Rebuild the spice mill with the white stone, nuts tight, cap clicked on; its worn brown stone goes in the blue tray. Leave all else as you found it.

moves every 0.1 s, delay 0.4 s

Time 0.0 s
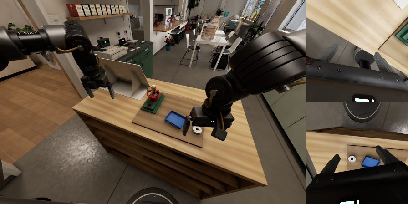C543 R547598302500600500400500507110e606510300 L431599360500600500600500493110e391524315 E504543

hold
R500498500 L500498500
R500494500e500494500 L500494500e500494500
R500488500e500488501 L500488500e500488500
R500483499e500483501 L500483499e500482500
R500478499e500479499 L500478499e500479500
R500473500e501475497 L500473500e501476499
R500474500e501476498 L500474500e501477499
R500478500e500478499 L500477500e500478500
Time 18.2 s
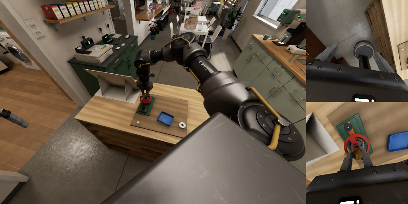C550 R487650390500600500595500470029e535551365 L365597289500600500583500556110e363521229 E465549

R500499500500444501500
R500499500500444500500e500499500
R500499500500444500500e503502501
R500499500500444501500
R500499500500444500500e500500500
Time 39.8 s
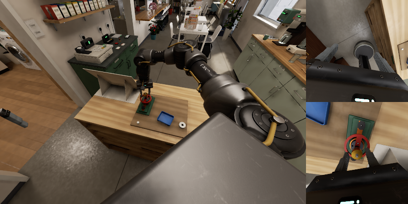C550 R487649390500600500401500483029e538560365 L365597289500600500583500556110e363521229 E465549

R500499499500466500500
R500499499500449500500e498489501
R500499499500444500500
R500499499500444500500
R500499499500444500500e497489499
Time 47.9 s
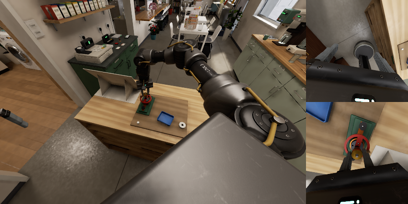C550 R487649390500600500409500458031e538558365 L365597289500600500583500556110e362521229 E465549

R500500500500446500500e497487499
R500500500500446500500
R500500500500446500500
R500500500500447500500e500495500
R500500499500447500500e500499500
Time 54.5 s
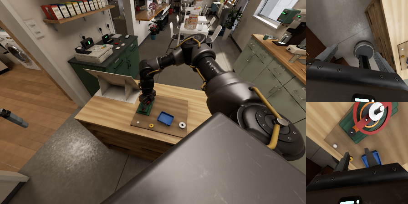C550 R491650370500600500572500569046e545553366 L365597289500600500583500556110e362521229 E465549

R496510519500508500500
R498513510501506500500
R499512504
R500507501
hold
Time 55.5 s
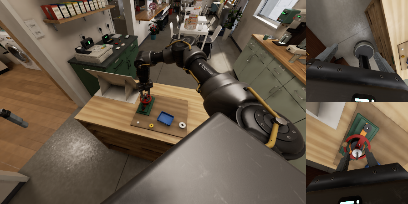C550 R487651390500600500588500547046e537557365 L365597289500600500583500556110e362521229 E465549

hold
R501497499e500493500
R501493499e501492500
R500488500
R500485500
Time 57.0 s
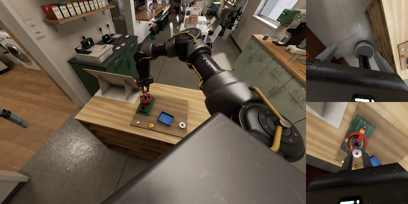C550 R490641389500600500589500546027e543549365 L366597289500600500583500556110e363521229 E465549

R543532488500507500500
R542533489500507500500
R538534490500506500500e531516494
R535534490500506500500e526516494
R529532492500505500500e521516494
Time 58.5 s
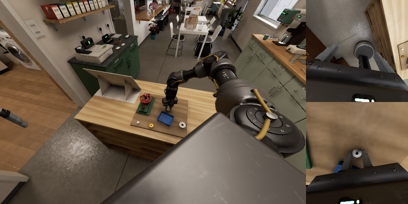C550 R533681378500600499597500523027e577571362 L365597289500600500583500556110e362521229 E465549

R500500500500500500513
hold
hold
R500498499
R500493499
R497483501
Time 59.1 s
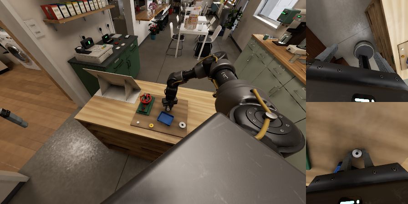C550 R533681378500600500597500523041e577571362 L365597289500600500583500556110e362521229 E465549

R491471503501498500500
R484462504500496500500
R477459505500495500500
R470458507500495500500e480476507
R468460508500495500500e474475506
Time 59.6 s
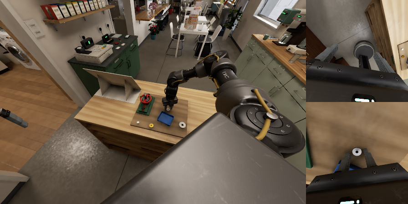C550 R531674378500600500597500524040e578567362 L365597289500600500583500556110e362521229 E465549

R466462509500495499500 Le500499500
R464466509500495499500
R462468509499495500500e465481503
R459469511500495500500
R460478511500495500500
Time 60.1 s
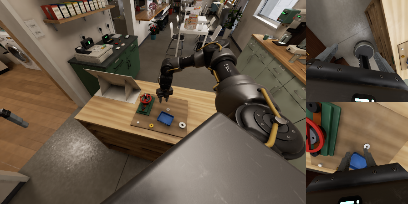C550 R518656381500600500595500532040e568557365 L366599289500600500583500556110e362523229 E465549

R461488509500495500500
R466501508500496500500
R473516507500496500500
R483526505500497500500
R491528503501497500500
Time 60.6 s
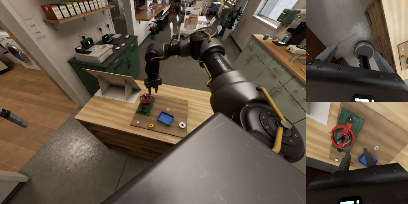C550 R496639387500600500591500541040e548548366 L365597289500600500583500556110e363521229 E465549

R497526501
R500520500500499501500
R500514500
R500510500
R500506500
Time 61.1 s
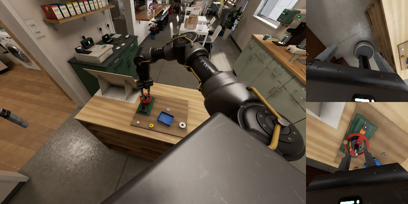C550 R487649390501600500589499546040e536556365 L365597289500600500583500556110e363521229 E465549

hold
hold
hold
R500500500500500500460
hold
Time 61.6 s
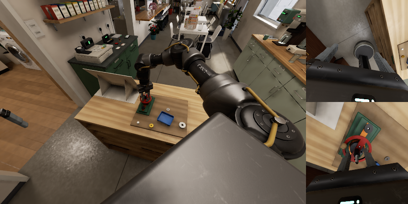C550 R487656390500600500588500547040e536559365 L365597289500600500583500556110e363521229 E465549

hold
hold
hold
hold
R501498499
R501494500
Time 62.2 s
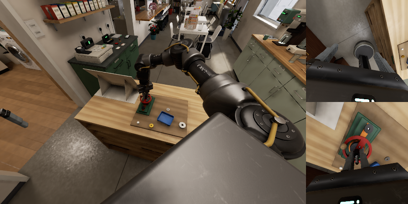C550 R487656390500600500588500547017e536559365 L365597289500600500583500556110e363521229 E465549

R500489500
R500483499
R500479499
R500478500
R500479500
R500479500
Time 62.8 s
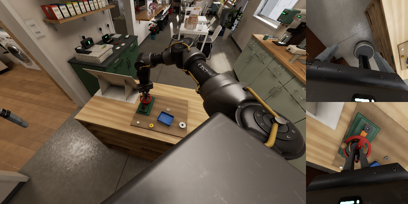C550 R487653390500600500588500547017e537556365 L365597289500600500583500556110e363521229 E465549

R501481500
R500486500
R504491502
R511495506
R521504511
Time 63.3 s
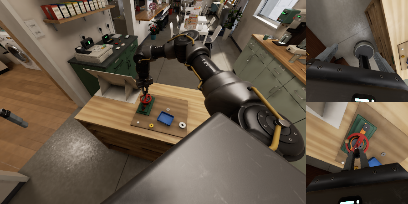C550 R487640390500600500588500547017e538549365 L365597289500600500583500556110e363521229 E465549

R531515516e521505503
R537524520e523511503
R539529522e521515502
R538533521
R536533520
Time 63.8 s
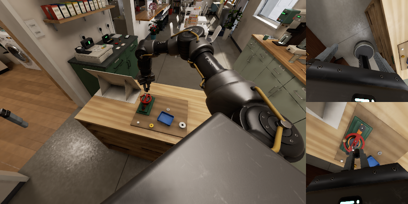C550 R493639393500600500588500547017e544549366 L366597289500600500583500556110e363521229 E465549

R534534518
R531534516
R527533514
R521531512
R515528509
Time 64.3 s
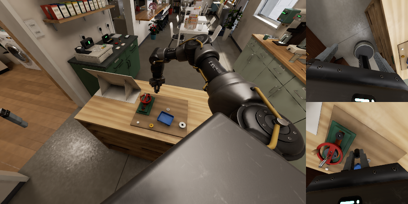C550 R515657405500600499588500547017e553559366 L365597289500600500583500556110e363521229 E465549

R509524505
R505520502
R502515500
R500509500
R500504500
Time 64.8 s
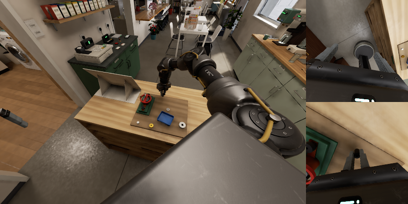C550 R525672410500600499588500547017e552570365 L365597289500600500583500556110e362521229 E465549

R500501500
hold
hold
R500500500500500500515
hold
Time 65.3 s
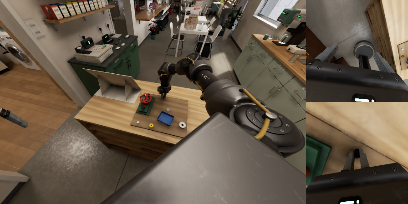C550 R525678411500600500588500547017e551574365 L365597289500600500583500556110e363521229 E465549

hold
hold
R500494500
R500484500
R496471498500504500500
R488461493500511500500
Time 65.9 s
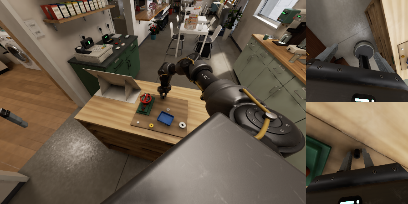C550 R525678411500600500588500547032e551574365 L365597289500600500583500556110e363521229 E465549

R480456488500516500500
R472457484500519500500
R467461482500519500500e494477502
R462464479499520500500e486478499
R461469478499519499500e482484501
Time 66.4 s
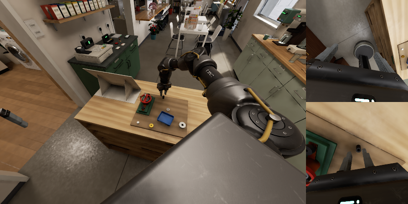C550 R522665409500600500593500537032e555563366 L365597289500600500583500556110e362521229 E465549

R459473477499519500500e478486499
R460481479500517500500e474485498
R463490480500515500500e471491497
R470505483499514500500e476502498
R480520488499514500500e482514499
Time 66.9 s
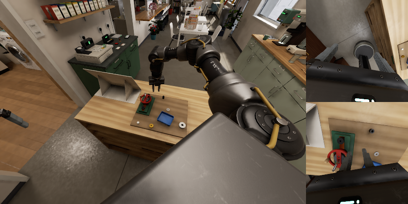C550 R503646398500600500600500502032e549553366 L365597289500600500583500556110e362521229 E465549

R488529494500510500500e486519499
R496531497500505500500
R500526500
R500521500
R500515499
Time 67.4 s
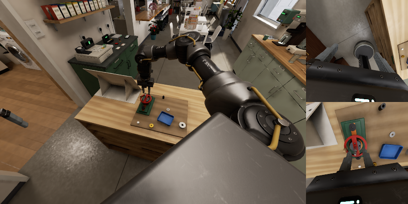C550 R488647390500600500597500475032e537556365 L366597289500600500583500556110e363521229 E465549

R500511499
R500507500
hold
hold
hold
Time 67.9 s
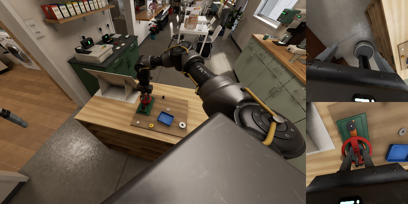C550 R487659390500600500596500472032e535562365 L365597289500600500583500556110e363521229 E465549

R500500500500500500468
hold
hold
hold
hold
hold
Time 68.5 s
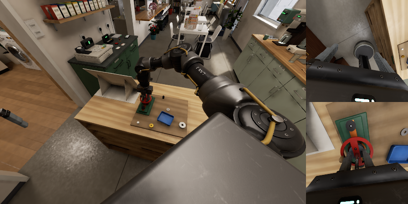C550 R487660390500600500596500473031e535563365 L365597289500600500583500556110e363521229 E465549

hold
R500497500
R500492500
R500486500
R500482500
R500480499
R500480499
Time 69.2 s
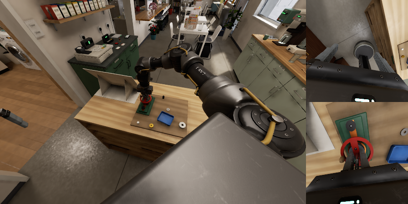C550 R487659390500600500596500473018e535562365 L365597289500600500583500556110e363521229 E465549

R500481500
R501481500
R500481500
R500481500
R500485499
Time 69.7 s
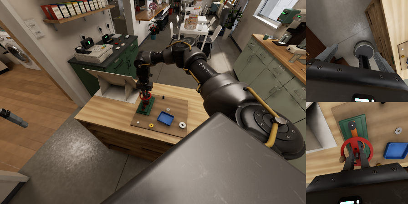C550 R487649390500600500596500473018e537556365 L365597289500600500583500556110e363521229 E465549

R501488499
R507488500e507486500
R516488502e514481500
R530497504e527491502
R541509504e537503503
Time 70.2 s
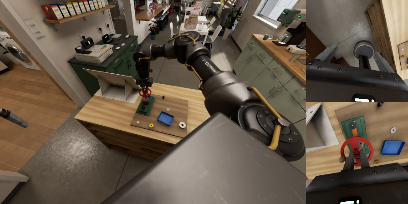C550 R487641390500600500596500473018e539551365 L365597289500600500583500556110e363521229 E465549

R547519505e541509502
R548525505e539514500
R546527506e537517499
R544528505
R543530505
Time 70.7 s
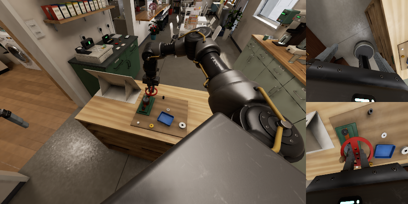C550 R503643392500600500596500473018e553550366 L365597289500600500583500556110e362521229 E465549

R542533504
R538532504
R534532503
R528530503
R522527502
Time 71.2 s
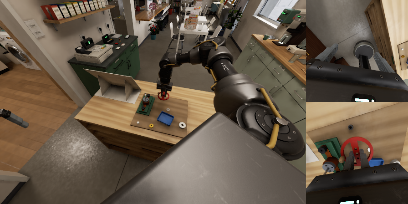C550 R527659394500600500596500473018e570559364 L365597289500600500583500556110e362521229 E465549

R516524501
R509521501
R504517500
R501512500
R500505500
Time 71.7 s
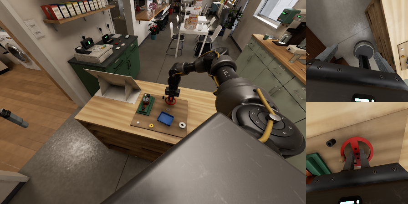C550 R542676396500600500596500473018e576568362 L365597289500600500583500556110e362521229 E465549

hold
hold
hold
R500500499500500500518
hold
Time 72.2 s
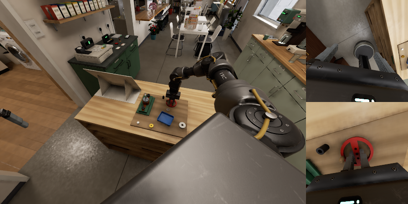C550 R542681396500600500596500473018e575571362 L365597289500600500583500556110e362521229 E465549

hold
R500500500
R500499500
R500494500
R500486500e503489501
R498473500500502500500e507482500
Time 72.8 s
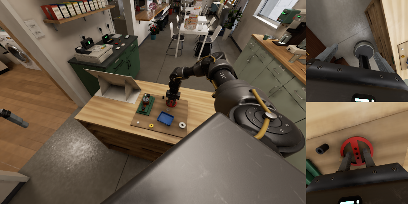C550 R542681396500600500596500473036e575571362 L365597289500600500583500556110e362521229 E465549

R496461498500505500500e510478500
R490456495500506500500e508474499
R483454493500506500500
R474460490499507500500
R465467487499507500500
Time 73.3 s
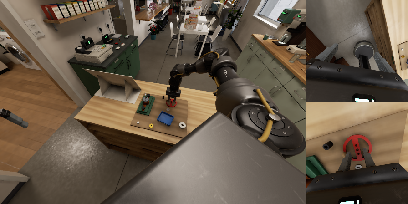C550 R541668395500600500595500468036e578565362 L365597289500600500583500556110e362521229 E465549

R458477484500507500500
R455486482500506500500
R453495481499506500500
R452502481499507500500
R453508481500507500500e459505504
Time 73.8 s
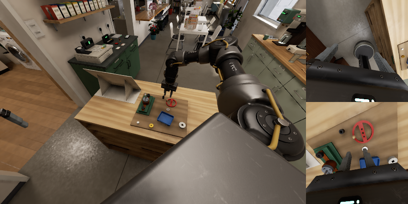C550 R524650389500600501590501457036e574555363 L365597289500600500583500556110e362521229 E465549

R455512482500506500500e459507503
R457515483500506500500e459510501
R459517484500506500500
R467519486500505500500
R471517489500505501500
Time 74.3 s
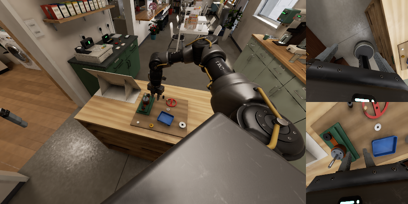C550 R502652380500600500585500447036e554556366 L365596289500600500583500556110e363521229 E465549

R479518492500504501500
R485518494500503500500
R492517496
R497515498
R501509500
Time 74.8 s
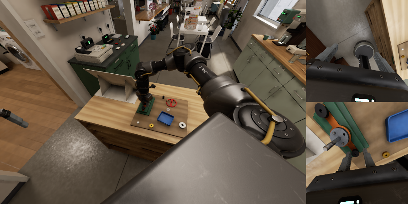C550 R483663373500600500579500439036e537565365 L365597289500600500583500556110e363521229 E465549

R501503500
hold
hold
R500500500500500500464
hold
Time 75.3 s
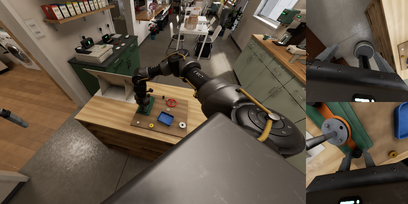C550 R482668372500600500579500438036e534569364 L365597289500600500583500556110e363521229 E465549

hold
hold
R500499500500497500500
R500499500500478500500
R500499500500457500500
R500499500500447500500e494487500
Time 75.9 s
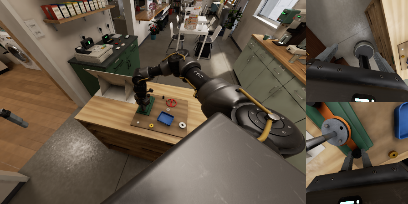C550 R482669372500600500579500438025e534569364 L365597289500600500583500556110e363521229 E465549

R500499500500446500500
R500499500500446500500
R500499500500445500500
R500499500500446500500
R500499500500446500500e497494499
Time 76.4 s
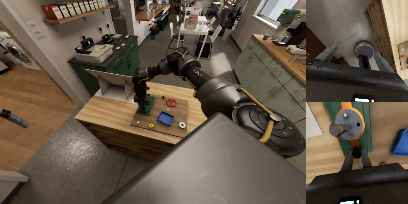C550 R482668372500600500600500495025e532564364 L365597289500600500583500556110e362521229 E465549

R500499500500445500500e500500500
R500499500500445500500
R500499500500446500500e500500500
R500499500500446500500e501503501
R500499500500445500500
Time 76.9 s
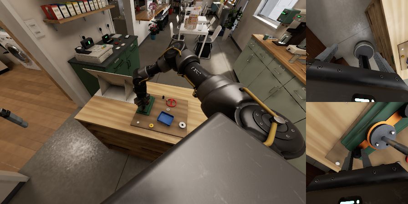C550 R482669372500600500557500582025e530561364 L365597289500600500583500556110e362521229 E465549

R500499500500445500500e500500500
R500499500500446500500
R500499500500446500500
R500499499500445500500
R500499499500450500500
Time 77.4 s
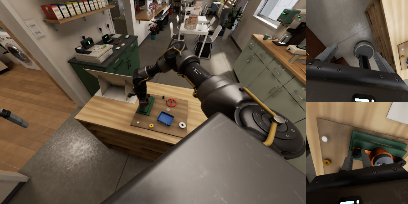C550 R482669372500600500452500588025e530561364 L365597289500600500583500556110e362521229 E465549

R500499499500468500500
R500499499500488500500
hold
hold
R500499499500500500517
